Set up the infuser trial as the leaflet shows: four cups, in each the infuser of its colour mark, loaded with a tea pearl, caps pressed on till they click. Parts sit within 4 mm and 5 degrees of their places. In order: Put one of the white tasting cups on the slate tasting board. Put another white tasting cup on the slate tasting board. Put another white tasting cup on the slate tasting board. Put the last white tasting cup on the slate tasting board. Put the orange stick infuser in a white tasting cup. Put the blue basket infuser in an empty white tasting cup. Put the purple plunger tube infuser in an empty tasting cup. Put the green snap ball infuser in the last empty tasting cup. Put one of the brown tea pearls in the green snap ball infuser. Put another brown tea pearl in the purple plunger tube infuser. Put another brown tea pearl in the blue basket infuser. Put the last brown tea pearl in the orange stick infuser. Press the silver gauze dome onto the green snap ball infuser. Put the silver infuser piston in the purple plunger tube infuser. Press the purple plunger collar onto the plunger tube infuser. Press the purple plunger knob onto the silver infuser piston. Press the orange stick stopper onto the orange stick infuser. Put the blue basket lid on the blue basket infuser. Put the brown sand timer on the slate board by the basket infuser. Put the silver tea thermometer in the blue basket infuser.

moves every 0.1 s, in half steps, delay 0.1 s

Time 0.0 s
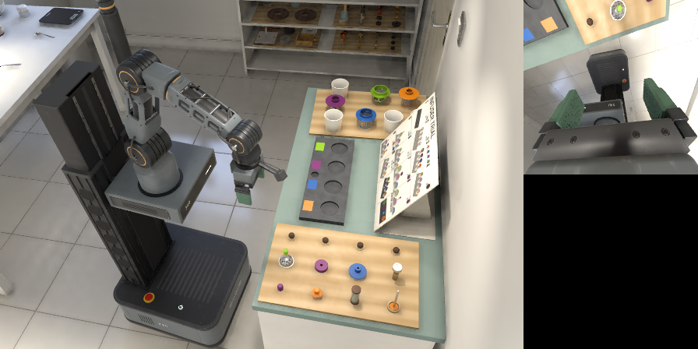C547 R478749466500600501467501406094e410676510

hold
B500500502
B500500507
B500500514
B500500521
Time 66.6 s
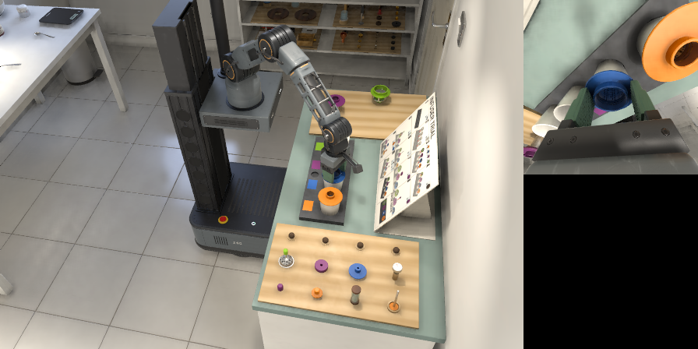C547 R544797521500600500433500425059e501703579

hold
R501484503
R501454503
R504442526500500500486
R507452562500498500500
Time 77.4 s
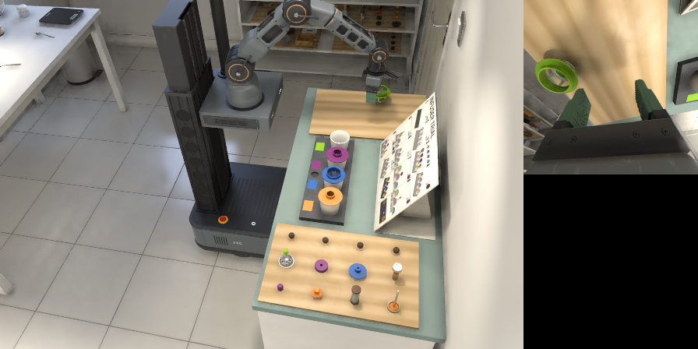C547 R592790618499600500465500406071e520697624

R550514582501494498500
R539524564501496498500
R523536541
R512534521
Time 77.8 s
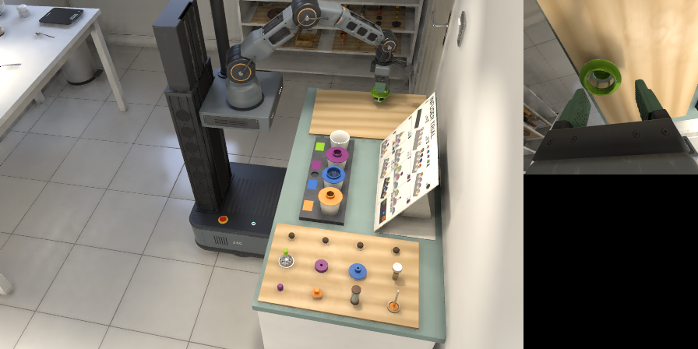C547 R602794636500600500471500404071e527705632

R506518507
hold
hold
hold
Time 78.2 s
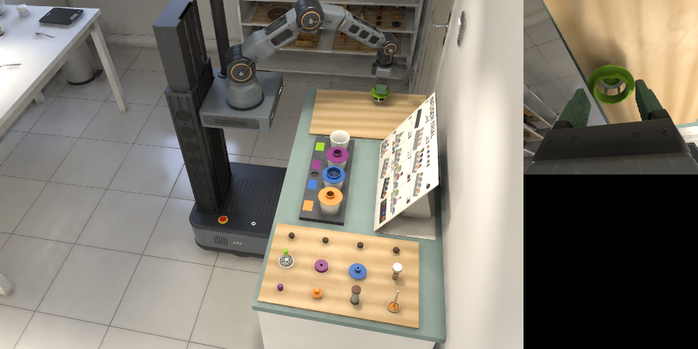C547 R604798639500600500471500404071e530708633

hold
R498508499
R498518499
R498524499
R500520500
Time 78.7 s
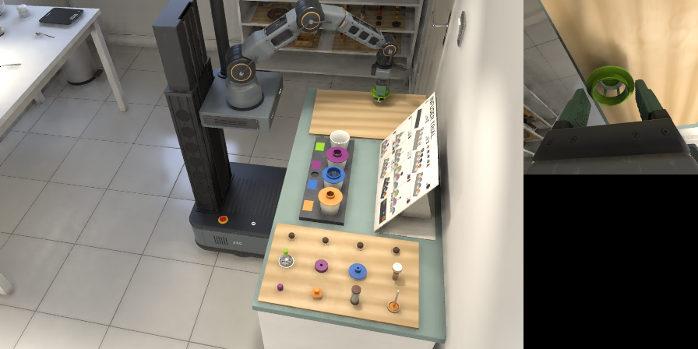C547 R604800639500600500471500404071e530709633

R500512500
hold
hold
R498500499500500500481
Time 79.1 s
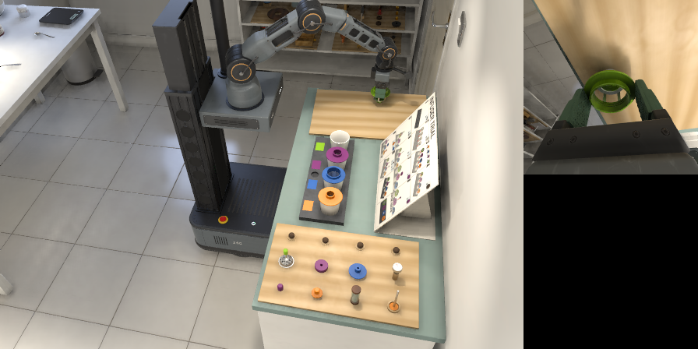C547 R604803639500600500471500404071e531710633

hold
R500500500
hold
hold
hold
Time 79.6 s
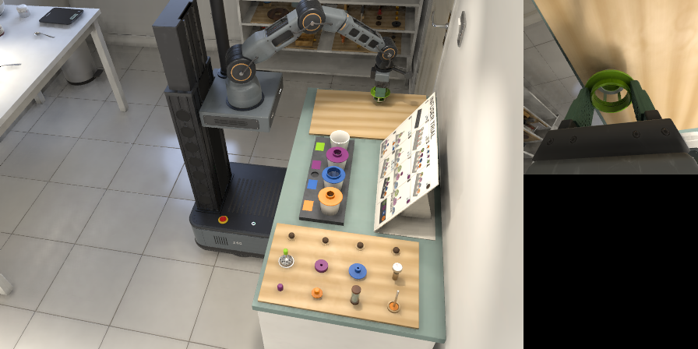C547 R603803639500600500471500404058e531710633

hold
R500500500500500500493
R500500500500500500504
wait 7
R495476496
R491452487
R476442465
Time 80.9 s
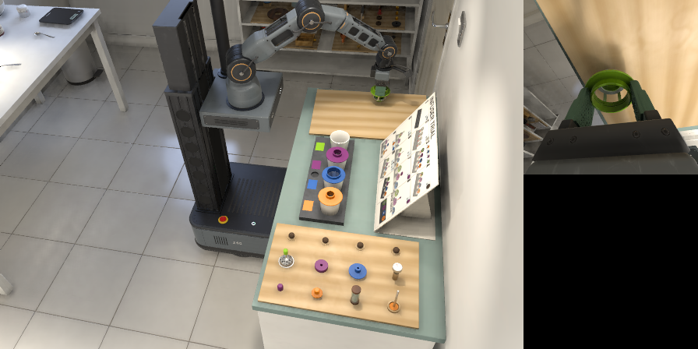C547 R603800638501600500471500404058e530709633

R463446446
R452458432499502502500
R446472425499504502500
R444480420
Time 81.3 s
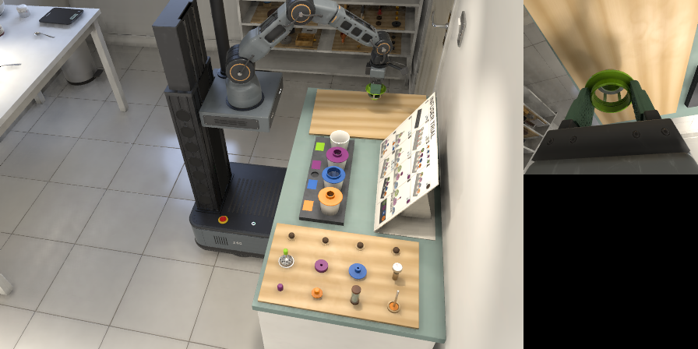C547 R596790628501600500470500405058e522699628

R442480419499504502500
R442480419
R444482420500504500500
R444482420
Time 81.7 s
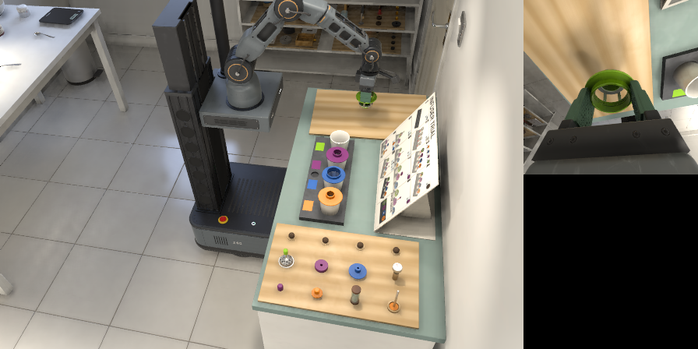C547 R582785608500600500467500405058e513690621

R444482420499504502500
R442480419499504502500
R442480419
R442482419500502500500
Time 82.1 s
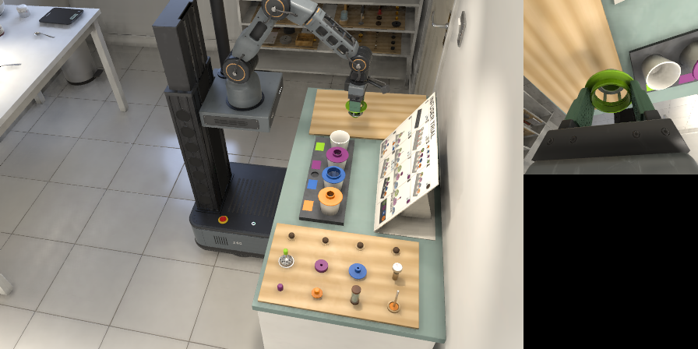C547 R569781590500600500465500406058e504685615

R444486420499504502500
R445498422
R449514428
R470540455
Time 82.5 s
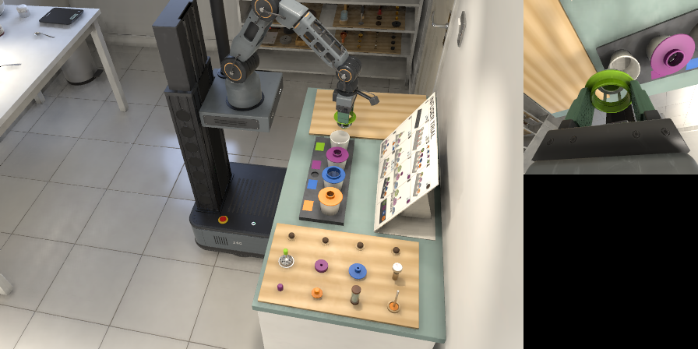C547 R558779575500600500463500407058e497683610

R491560485
R500562500
R499546502
R500524500
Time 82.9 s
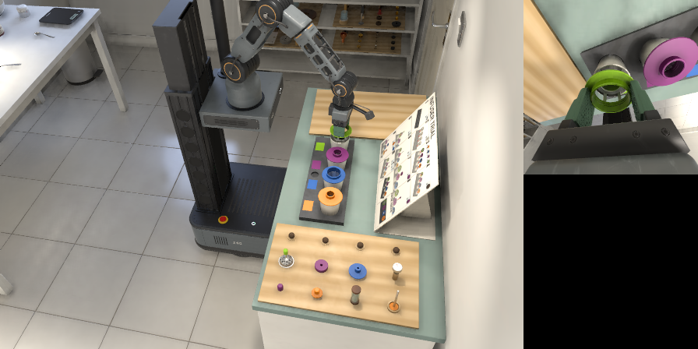C547 R554790569499600500463500407058e500686605

hold
R500500500
hold
hold
R498508499
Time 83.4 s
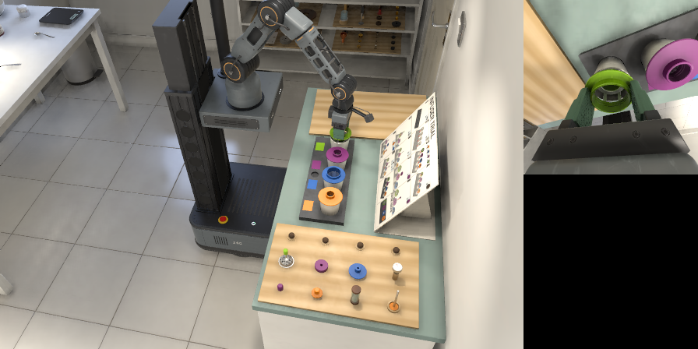C547 R554793569500600500463500407058e502687604

R498518499
R498522499
R500518500
hold
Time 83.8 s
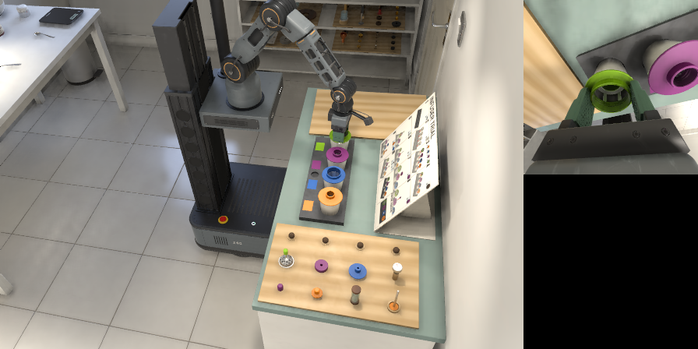C547 R554797569500600500463500407058e503688603

R500502500
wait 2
R500500500500500500514
R500500500500500500509
hold
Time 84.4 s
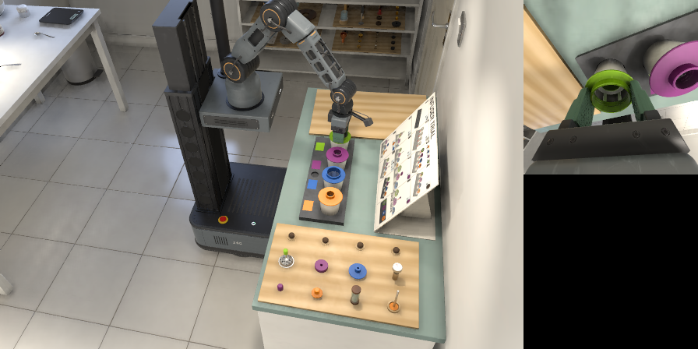C547 R554797569500600500463500407058e504689603

hold
R499496502
R498470504
R497444512500500500465
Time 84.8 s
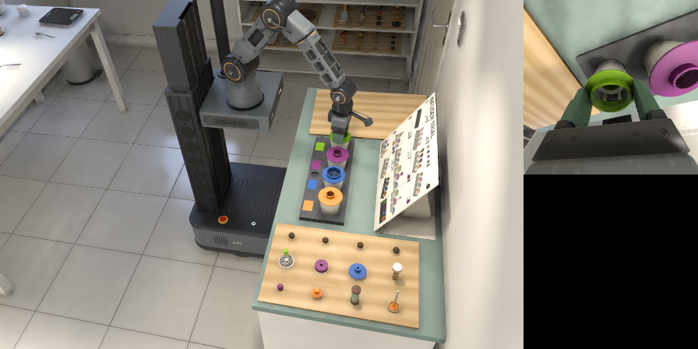C547 R554797569500600500463500407067e503689603

R492432536500496500500
R487434562500492500500
R482448582500490500500
R480462592500488500500
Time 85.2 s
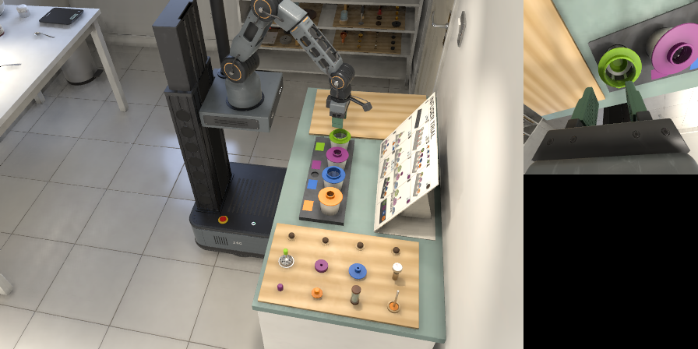C547 R552784577500600500466500406040e495682610

R480470596502488501500
R479472598502488501500
R478474596502490501500
R481478590502490501500
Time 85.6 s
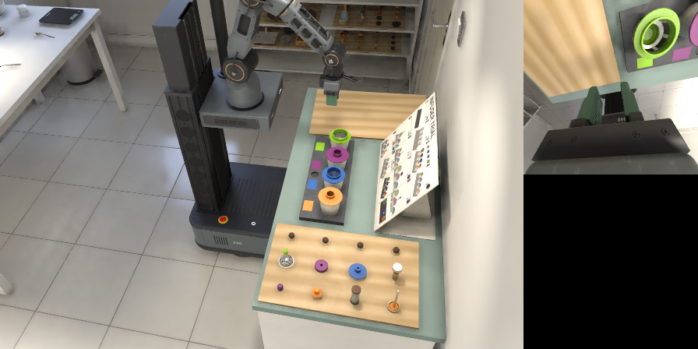C547 R548776598500600499474500403032e484676621

R484488578
R486498564502496501500
R492500536
R497500512
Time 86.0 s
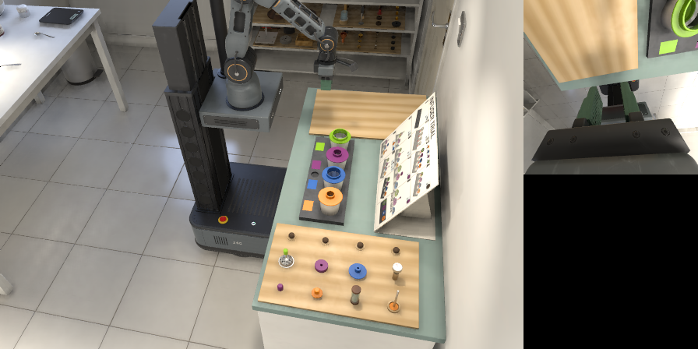C547 R544773615500600500479500402032e476674626

hold
hold
B499500500
B491500500
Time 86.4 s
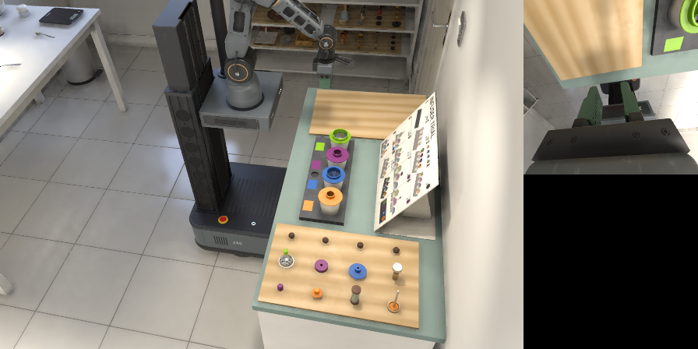C547 R543773616500600500480500402032e476674626

R500500500 B476500500
B461500500
B452500499
B451500499
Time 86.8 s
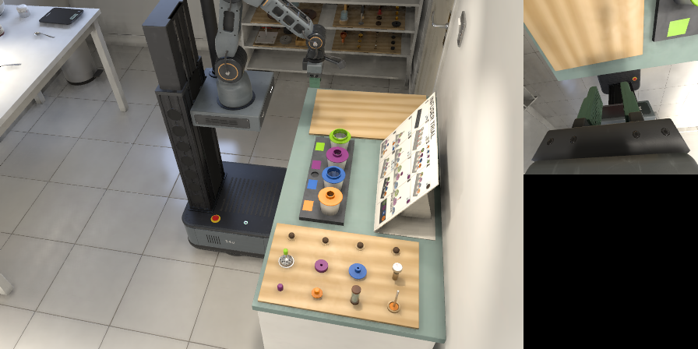C547 R531773619500600500480500402032e467674628

B457500499
B468500499
B484500499
B496500497
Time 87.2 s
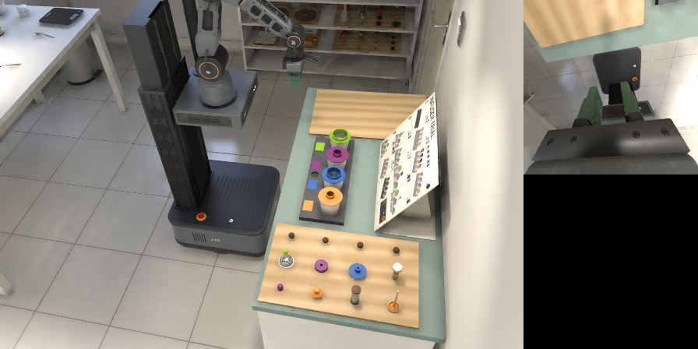C547 R515773622500600500479500402032e449674632

B500500493
B500500485
B500500478
B501500471
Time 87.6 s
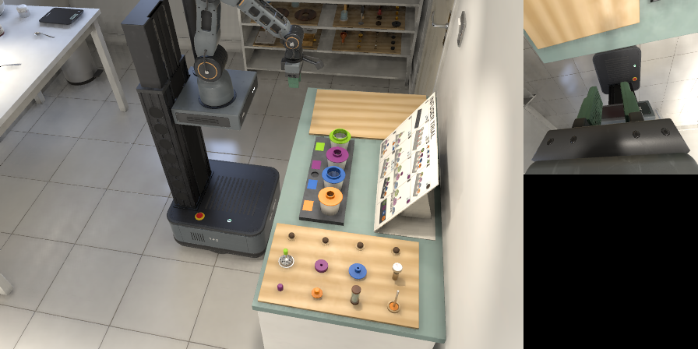C547 R514773619500600500476500403032e447674632

B501500464
B500500458
R499500497 B500500452
B500500447
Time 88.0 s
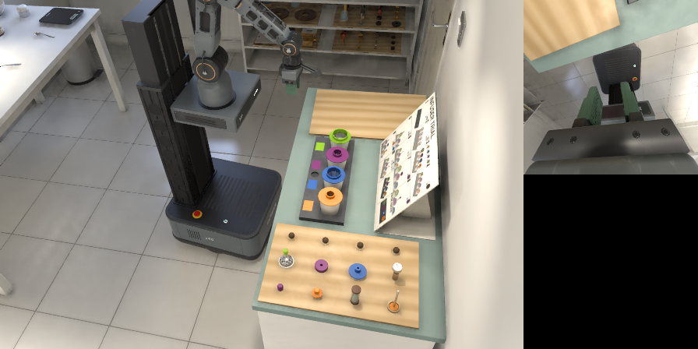C547 R512773608500600500465500406032e447674629

B500500442
B500500437
B500500432
B500500428
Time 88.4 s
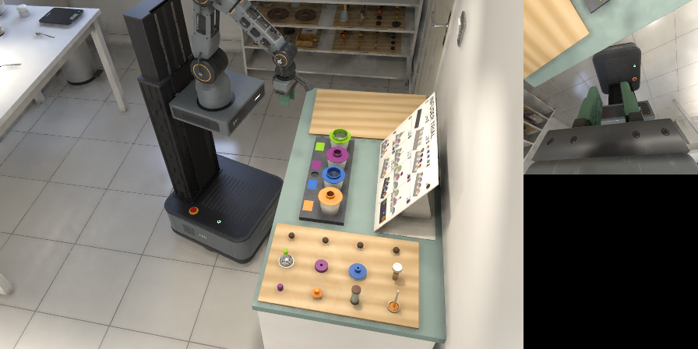C547 R505774592500600500449500414032e445674624

B500500425
B500500422
B500500420
B500500418
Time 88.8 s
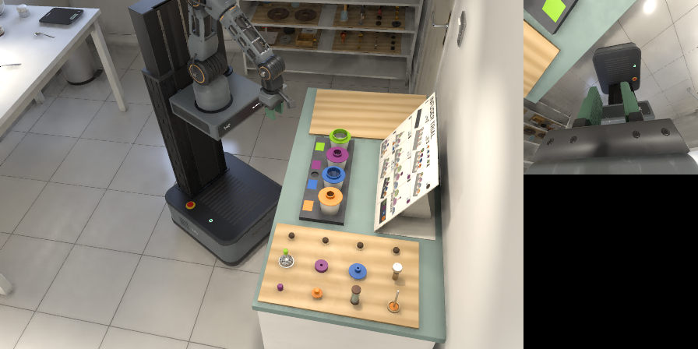C547 R493774574500600500430500428032e442674619

B500500416
B500500416
B500500416
B500500416
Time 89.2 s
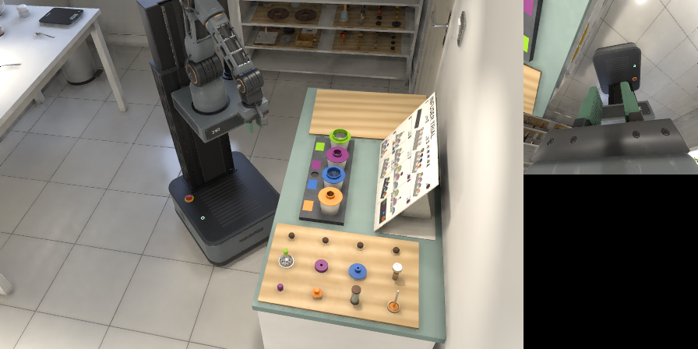C547 R477774560500600501416500445032e436674615

B500500417
B500500419
B500500422
B500500424
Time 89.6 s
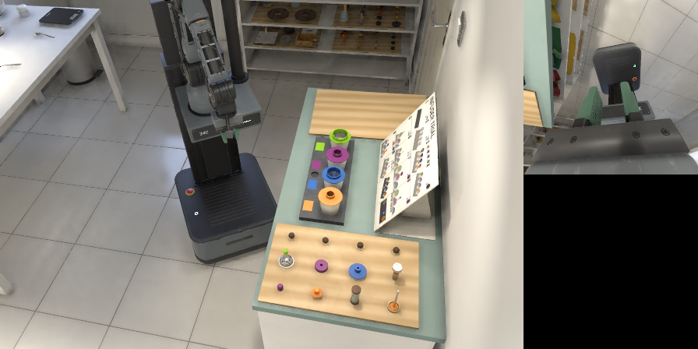C547 R453774547500600501404500471032e431674612

B500500427
B500500432
B500500436
B500500442
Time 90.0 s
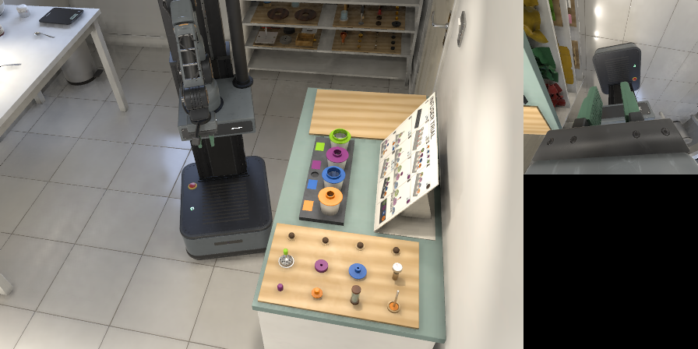C547 R433774543500600500400500492032e425674610

B500500447
B499500452
B499500458
B500500464
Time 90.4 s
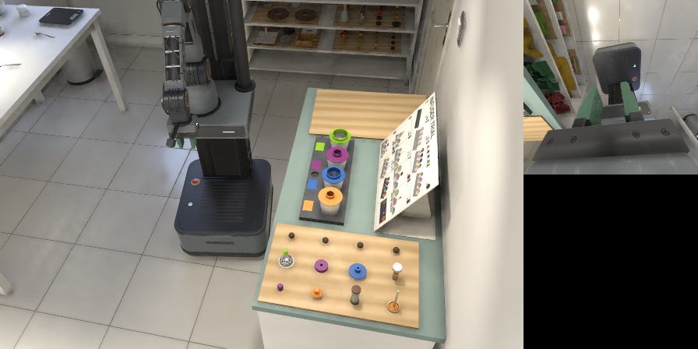C547 R418774542500600500400500508032e420674610

B501500471
B500500477
R502500501 B500500484
B500500491
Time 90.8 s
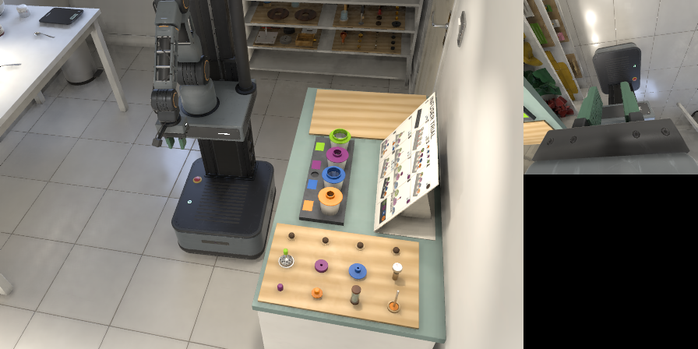C547 R411774543500600500401500516032e418674611

R501500498 B501500498
B506500500
B514500501
B522500501
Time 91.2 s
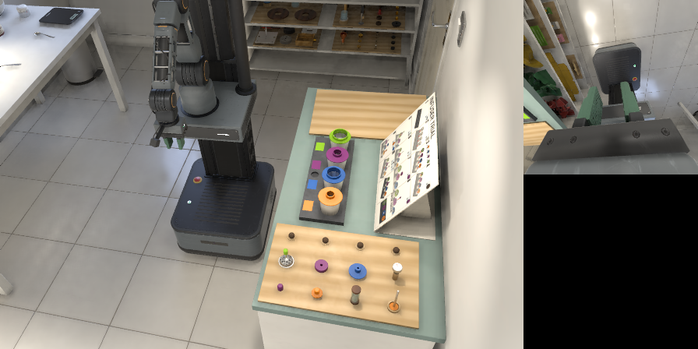C547 R409773541500600500402500517032e417674610

B530500501
B538500500
B545500500
B551500500
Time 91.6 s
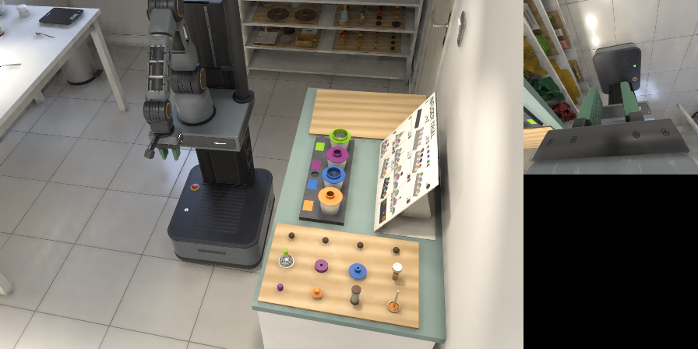C547 R406773527500600500402500517032e415674597

B557500501
B561500500
B565500500
B568500500
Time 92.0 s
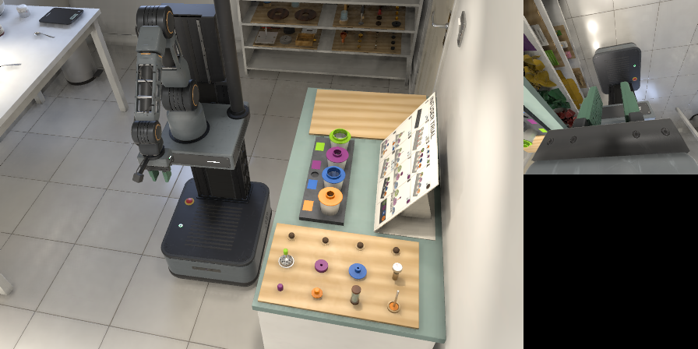C547 R402773502500600500402500517032e411674573

B569500500
B570500500
B570500500
B569500500
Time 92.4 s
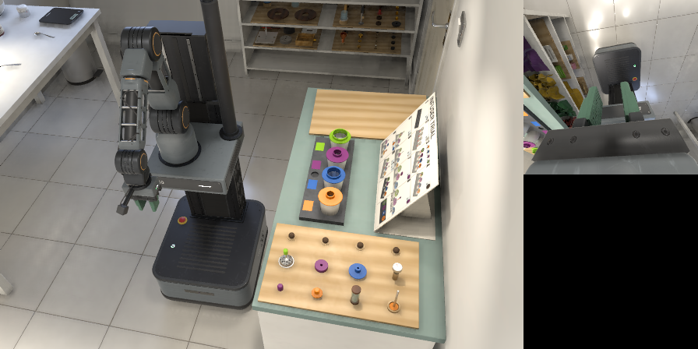C547 R396773472500600500401500517032e405674543

B566500500
B563500500
B559500500
B554500500
